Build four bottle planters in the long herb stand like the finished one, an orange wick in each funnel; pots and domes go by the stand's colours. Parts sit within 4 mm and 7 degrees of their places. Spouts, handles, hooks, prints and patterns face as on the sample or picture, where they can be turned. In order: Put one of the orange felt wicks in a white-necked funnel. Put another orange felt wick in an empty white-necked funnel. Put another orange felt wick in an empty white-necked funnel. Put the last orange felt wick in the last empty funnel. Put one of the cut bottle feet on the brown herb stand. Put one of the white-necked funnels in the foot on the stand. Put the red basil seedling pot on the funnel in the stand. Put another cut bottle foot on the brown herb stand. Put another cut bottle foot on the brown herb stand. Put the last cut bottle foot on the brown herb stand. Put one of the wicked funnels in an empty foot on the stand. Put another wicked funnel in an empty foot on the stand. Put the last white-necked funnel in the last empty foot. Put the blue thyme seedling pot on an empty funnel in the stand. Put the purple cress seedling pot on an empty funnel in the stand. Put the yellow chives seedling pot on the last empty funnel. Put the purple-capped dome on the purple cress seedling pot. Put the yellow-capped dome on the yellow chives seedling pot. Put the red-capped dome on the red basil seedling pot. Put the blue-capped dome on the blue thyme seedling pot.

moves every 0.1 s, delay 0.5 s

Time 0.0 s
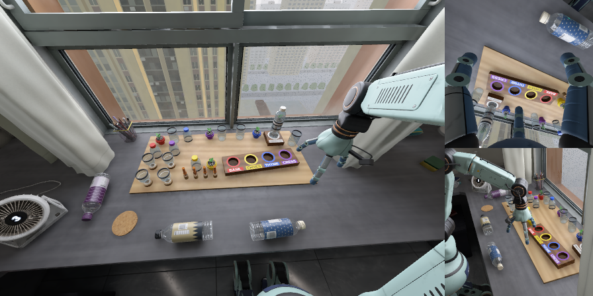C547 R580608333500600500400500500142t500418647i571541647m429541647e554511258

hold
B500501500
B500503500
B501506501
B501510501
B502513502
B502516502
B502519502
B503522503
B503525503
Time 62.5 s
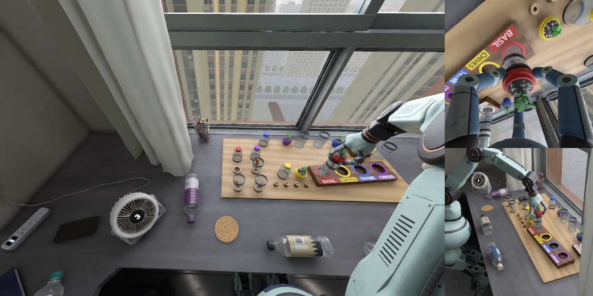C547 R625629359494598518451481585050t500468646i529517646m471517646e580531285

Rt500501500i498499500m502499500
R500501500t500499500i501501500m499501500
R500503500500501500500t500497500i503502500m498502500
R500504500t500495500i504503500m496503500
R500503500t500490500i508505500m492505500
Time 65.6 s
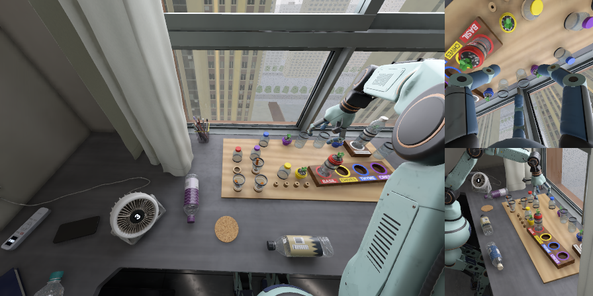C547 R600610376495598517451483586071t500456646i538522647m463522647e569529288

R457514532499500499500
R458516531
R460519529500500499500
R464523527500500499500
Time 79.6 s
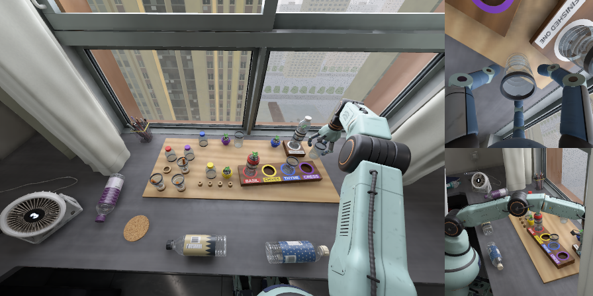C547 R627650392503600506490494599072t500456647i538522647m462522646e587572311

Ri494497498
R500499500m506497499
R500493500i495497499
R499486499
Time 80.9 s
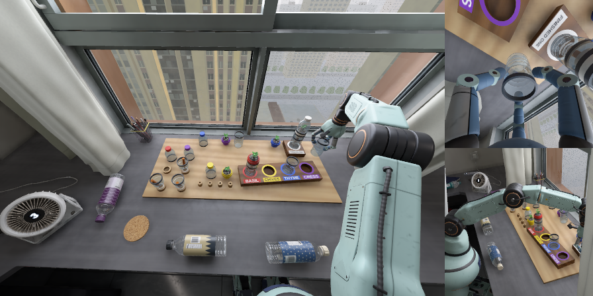C547 R624639389503600506490494599051t500467646i529517646m470517646e583557307

R490510489
R496507495
hold
hold
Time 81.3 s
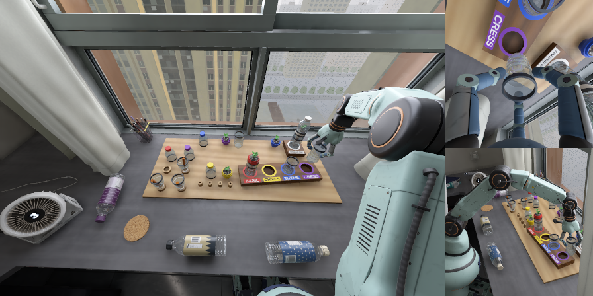C547 R611634374504600507490493599051t500467646i529517646m470517646e574537296

hold
R500506500
R500512500
R500516500
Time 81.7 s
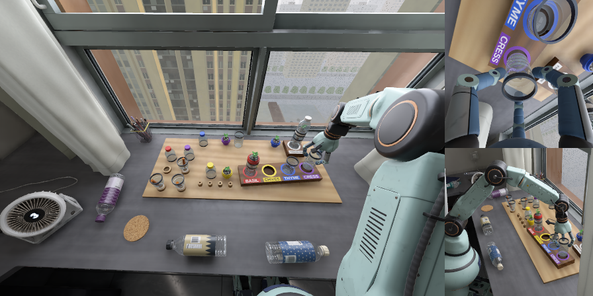C547 R605638366503600506490494599051t500467646i529517646m470517646e571533293

R500516500
R500514500
R500512499
R500507500
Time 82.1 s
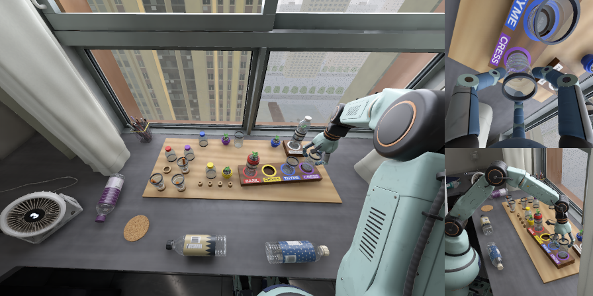C547 R605640366503600506490494599051t500467646i529517646m470517646e571534293

R500502500
R500500500
hold
Rt500503499i496499499m504498499
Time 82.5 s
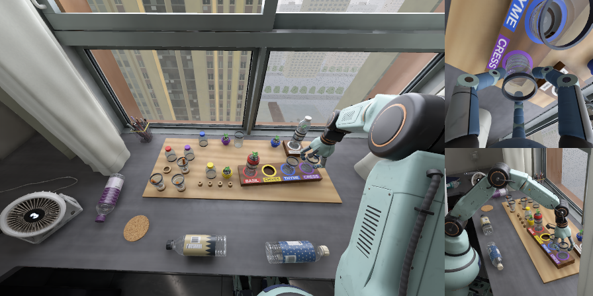C547 R605647366503600506490494599051t500467646i529517646m470517646e572536295

R500501500t500501500i499500500m501499500
Rt500499500i501501500m499501500
R500501500t500496500i503501500m497502500
R500500500t500495500i505502500m496503500
R500494500t500490500i508504500m492505500
R500485500t500493500i506504500m494504500
R499472501
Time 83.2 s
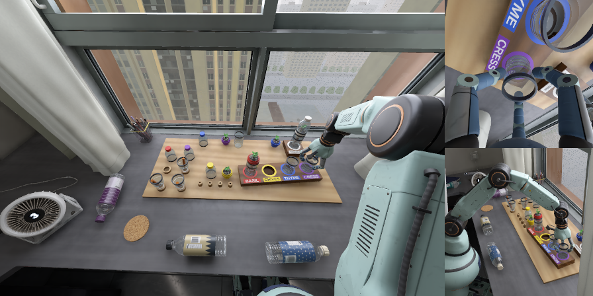C547 R605648366503600506490494599052t500467646i529517646m470517646e572537296

R497464502500501500500
R489464506
R479471511501502501500
R467483519501504501500
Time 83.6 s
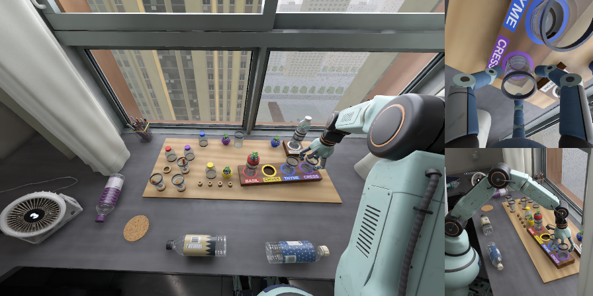C547 R605646365503600506490494599066t500459647i535520647m465520647e572537295

R459494523501505502500
R455500526501504502500
R455502525502504502500
R454503525502505502500
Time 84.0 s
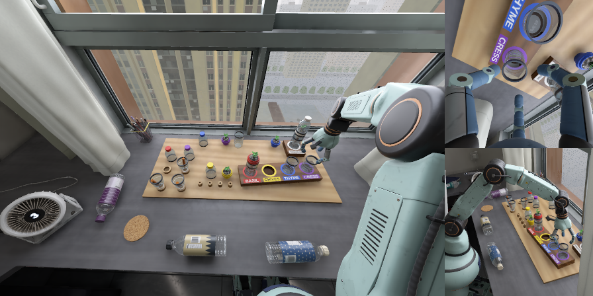C547 R601632367503600507492494599071t500456646i538522646m462522646e569532292

R454502526502505502500
R454502526502505501500
R453502526502505502500
R454502525502505502500
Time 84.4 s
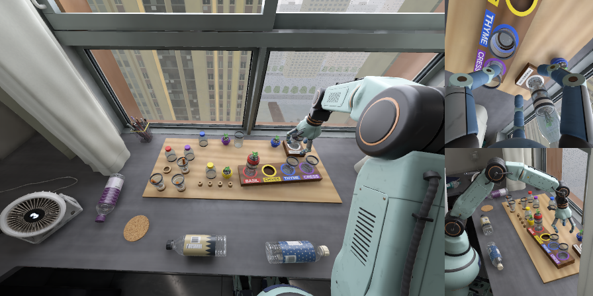C547 R584629377502600508498492600071t500456646i538522646m462522646e563532294

R454502526502504502500
R455503526502504502500
R455503526502505502500
R454504525502505502500
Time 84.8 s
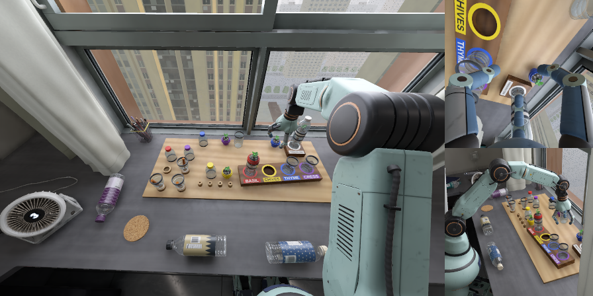C547 R563630388501599510506490599071t500456646i538522646m462522646e556537299

R454506525502505501500
R459509524502504501500
R465511521502503502500
R475511514
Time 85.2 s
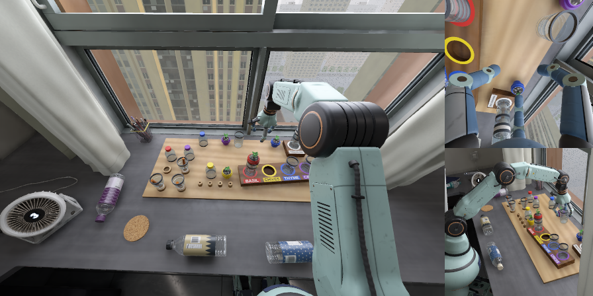C547 R543631399499599512513488598071t500456646i538522646m462522646e549545306

R485510508501502501500
R494506504
hold
hold
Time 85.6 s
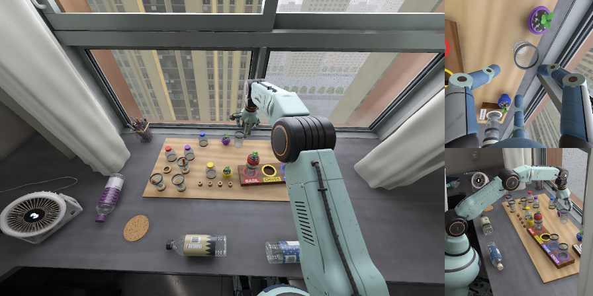C547 R524634409498599514520486597071t500456646i538522646m462522646e540558314

R500500500
R500501500
R500506500
R500512500
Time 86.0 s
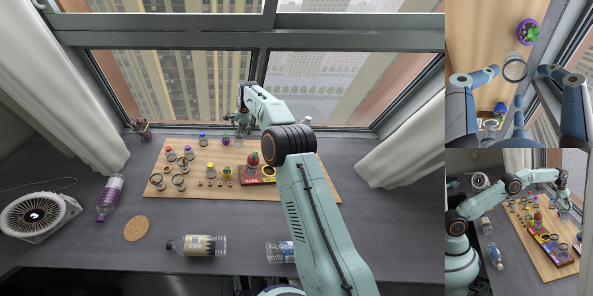C547 R519637412497599515523486596071t500456646i538522646m462522646e536567317

R500520500
R500524500
R500522500
R500516500
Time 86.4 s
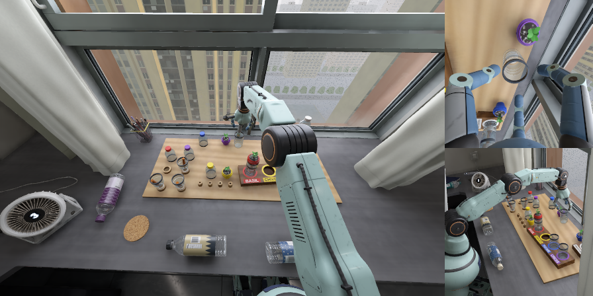C547 R518638412497599516523485596071t500456646i538522646m462522646e536567317

R500508500
R500503500
hold
hold
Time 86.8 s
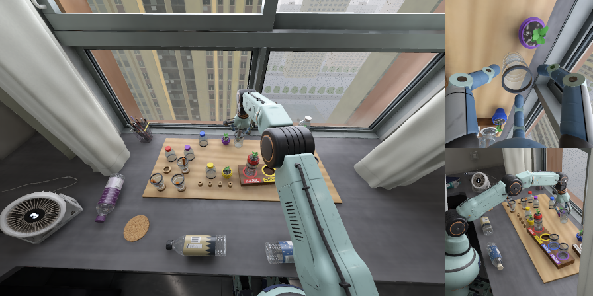C547 R518645412497599515523486596071t500456646i538522646m462522646e536569318

Rt500506500i495497500m505497500
Rt500512500i490494500m510494500
Rt500512500i490494500m510494500
Rt500503499i496498499m504498499
Rt500503499i494497499m506497499
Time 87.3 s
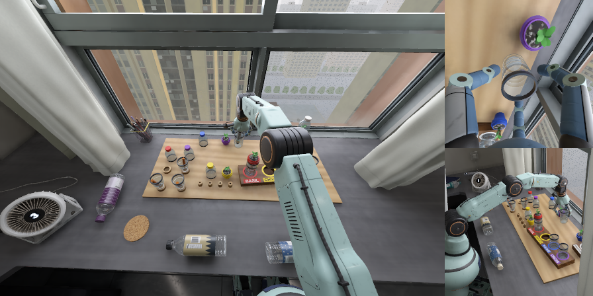C547 R518650412497599516523486596071t500456646i538522646m462522646e536571318

Ri495497498
R500499500t500505499i494497499m506496499
R500493500t500505499
R502485498500499500500
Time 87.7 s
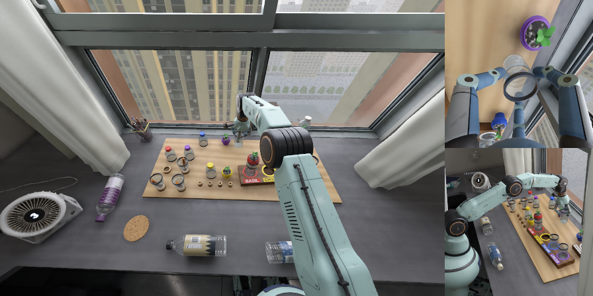C547 R518650412497599516523486596053t500466647i530517647m469518647e536571318

R511478492500498500500
R523475485500497500500
R533478477500495500500
R538484470499493500500
R539489465499492500500
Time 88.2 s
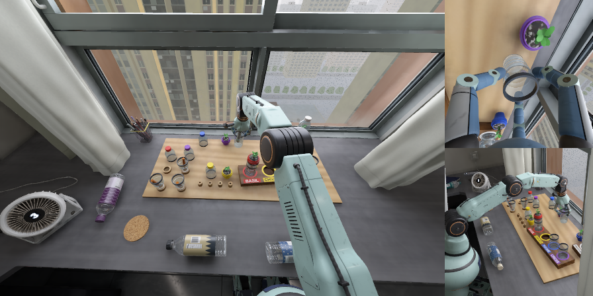C547 R518649412497599515523486596052t500466646i530517646m470517647e536570318

R536493462499493500500
R532495459499493499500
R529496455499492499500
R525497453499492500500
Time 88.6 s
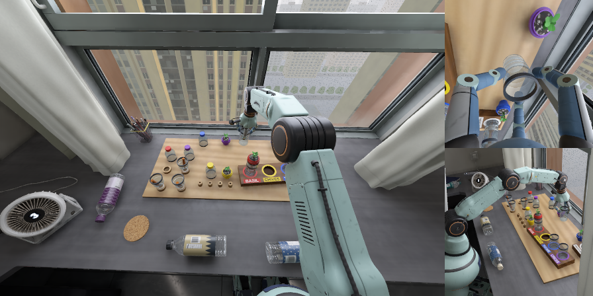C547 R527639406496599516518485597052t500467646i529517646m470517647e541556313

R522499452499493500500
R516503454499493500500i495496498
R512506459499494500500
R507509471499496500500
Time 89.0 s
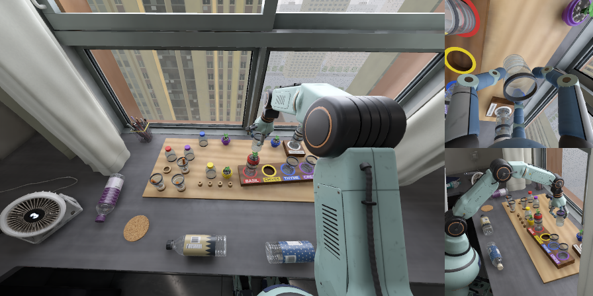C547 R543635390495599515507485599051t500467646i529517646m470517647e549538301

R504510483
R502506493500499500500
R500502498
hold
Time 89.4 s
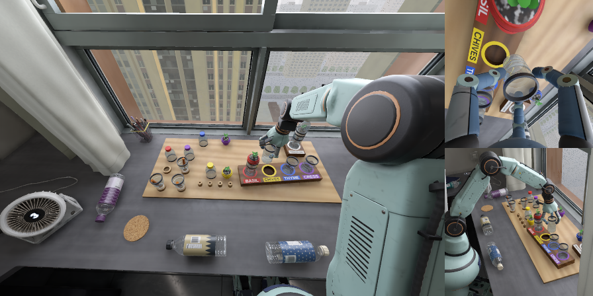C547 R553635370493599515495485599051t500467646i529517646m470517647e552526288

R500500500
R500501500
R500506500
R500511499
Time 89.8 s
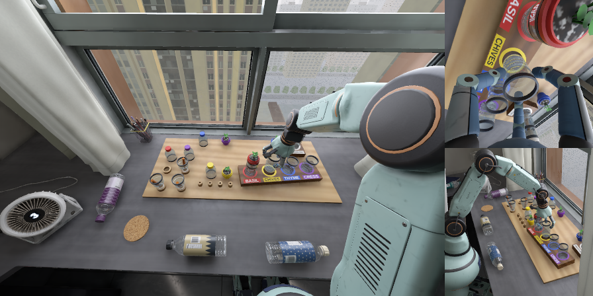C547 R555638361492599514492485599051t500467646i529516646m470517647e553523284

R500514500
R500515500
R500514500
R500512500
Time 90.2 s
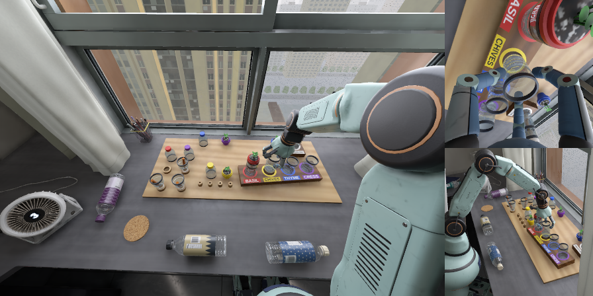C547 R555639361492599514491485599051t500467646i529516646m470517647e553523284

R500507500
R500503500
hold
hold
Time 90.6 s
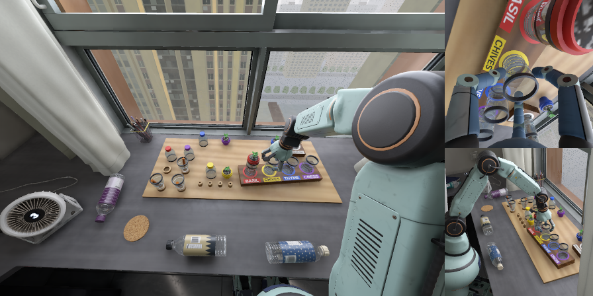C547 R555645361492599514491485599051t500467646i529516646m470517647e554525287

R500501500t500503500i496498500m505498499
R500502500t500501500i499499500m502499500
Rt500499500i501501500m499501500
R500500500t500497500i502502500m497502500
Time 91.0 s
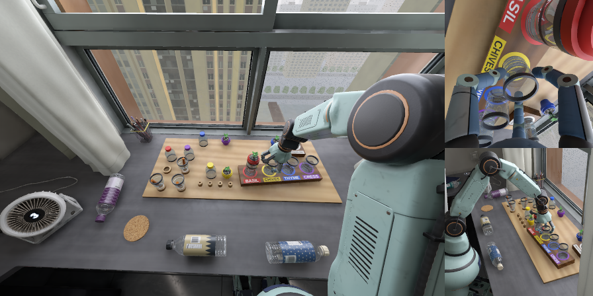C547 R555648361492599514491485599051t500467646i529516646m470517647e554527288

R500493500t500495500i504503500m495503500
R500485500t500490500i508505500m492504500
R500472500t500492500i506504500
R499462500t500495500
R497454499t500499500
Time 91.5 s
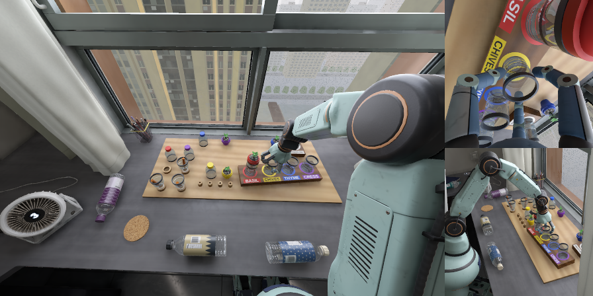C547 R555648361492599514491485599053t500466647i530517646m470517647e554527289

R493450499499500499500
R486451498
R478455496
R467465494498500500500
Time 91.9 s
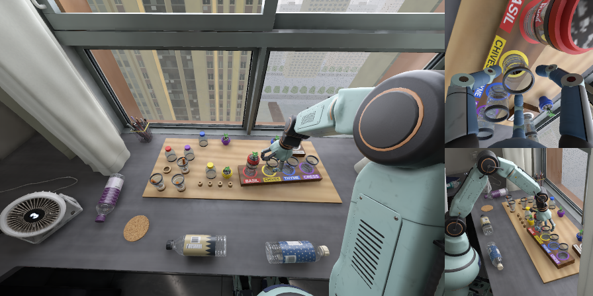C547 R555641361492599514492485599068t500457647i536521646m464521647e553524285

R459476493
R453489493498500499500
R449499491498500499500
R448506491498500499500
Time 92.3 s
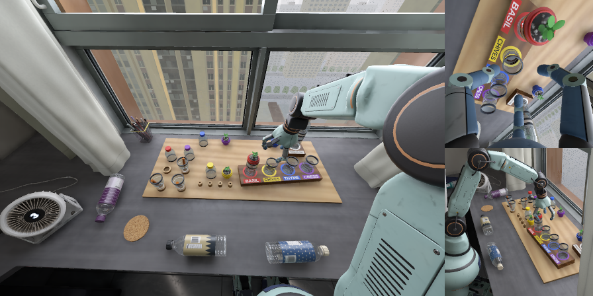C547 R552621360493599514491486599071t500456647i537522646m462521647e551518275

R449510491498500500500
R449511492498500500500
R449511491498500500500
R449510491498499500500
